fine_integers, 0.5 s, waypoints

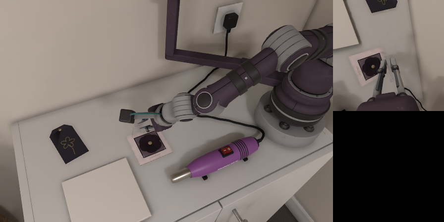R 182 -343 54, -24 -54 -81, -58 -59 56, 10. Camera 533 -187 555, -62 -18 -76, -32 95 4
18218,-34301,5448,23523,-8837,-569,1033

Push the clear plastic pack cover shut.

18893,-33678,5447,23274,-8728,-645,977
